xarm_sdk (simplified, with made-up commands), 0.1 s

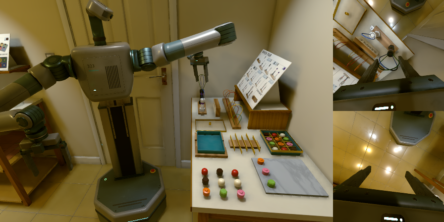R 465 -236 78, 0 0 -100, 0 100 0, 128. L -114 639 204, 3 16 -99, -82 -57 -12, 73. Base. Camera 1152 160 635, -88 14 -45, 18 98 -6
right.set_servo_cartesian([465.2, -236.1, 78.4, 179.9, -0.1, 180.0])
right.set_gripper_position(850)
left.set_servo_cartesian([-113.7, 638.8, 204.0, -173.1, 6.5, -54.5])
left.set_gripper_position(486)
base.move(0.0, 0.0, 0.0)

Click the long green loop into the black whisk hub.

right.set_servo_cartesian([465.2, -236.3, 78.2, 179.8, 0.0, 180.0])
left.set_servo_cartesian([-114.3, 638.1, 196.7, -173.4, 6.5, -54.5])
left.set_gripper_position(422)
base.move(0.0, 0.1, 0.0)
